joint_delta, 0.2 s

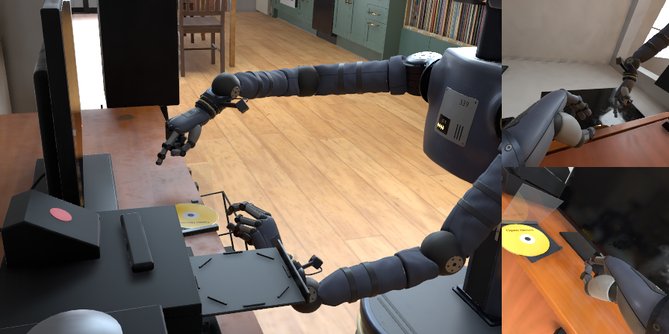R joints 78 35 -71 69 66 -45 13, 755 -179 719, 25 11 -96, 89 37 27, 0, tips 33 78 95, 29 110 121, 5 40 64, -10 37 59, -22 37 54. L joints 31 -1 -2 51 141 -64 -130, 674 47 666, 67 -74 3, 5 0 -100, 23, tips 15 -28 125, 23 -66 125, 6 -66 125, -10 -40 66, -21 -39 59. Torso joints 395. Camera 948 1064 1246, -27 -88 -40, -96 28 3

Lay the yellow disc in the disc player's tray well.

R500500500499500500500500t501499500i500500500m500500500r500500501l501500500 L500493503501499509490501t500500499i500500500m500500500r500500500l501500499
